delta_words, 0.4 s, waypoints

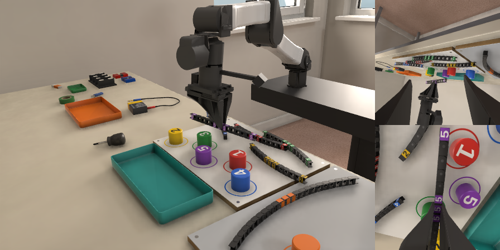R 68 310 738, -9 100 1, -65 -5 -76, 10. L 442 285 653, -77 59 25, -11 25 -96, 75. Camera 392, -2 39 92, 100 6 0

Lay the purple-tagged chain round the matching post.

R left 20 down 1 near 18 tipnear 5 cw 17 tipleft 1 close 3
